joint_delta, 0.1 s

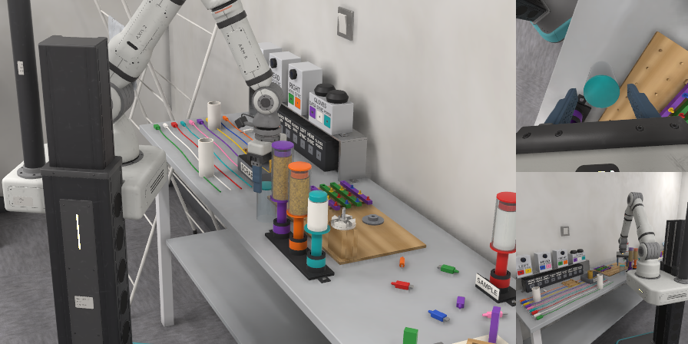R joints 90 28 127 1 25 25, 60 -408 101, 0 1 -100, 90 -44 0, 73. Torso joints 518. Base. Camera -1940 -694 919, 92 14 -36, 15 -99 0

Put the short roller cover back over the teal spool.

R500524503501473499500 B500500500
